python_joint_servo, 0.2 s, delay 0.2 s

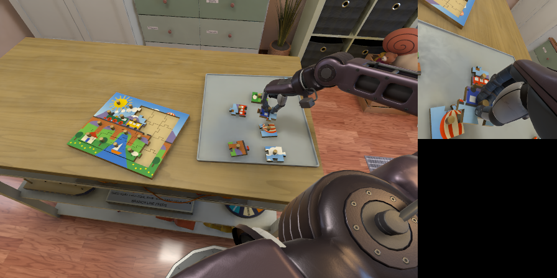R joints 93 107 -106 111 95 -41 -16, 356 -431 81, 1 2 -100, 96 27 1, 5, tips 12 29 104, 19 46 104, 5 47 105, -9 35 49, -18 34 45. Torso joints 618. Base. Head -34 55. Camera 109 -44 528, 47 -32 -82, -57 -82 0
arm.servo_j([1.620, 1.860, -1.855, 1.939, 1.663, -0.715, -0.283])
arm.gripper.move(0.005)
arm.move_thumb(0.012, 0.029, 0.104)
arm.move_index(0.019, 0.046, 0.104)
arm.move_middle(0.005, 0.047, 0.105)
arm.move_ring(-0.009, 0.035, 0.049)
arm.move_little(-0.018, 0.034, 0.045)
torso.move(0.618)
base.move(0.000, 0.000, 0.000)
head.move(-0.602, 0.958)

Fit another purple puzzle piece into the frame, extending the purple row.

arm.servo_j([1.614, 1.643, -1.862, 1.910, 1.815, -0.735, -0.501])
arm.gripper.move(0.000)
arm.move_thumb(0.012, 0.034, 0.103)
arm.move_index(0.019, 0.044, 0.104)
arm.move_middle(0.006, 0.044, 0.103)
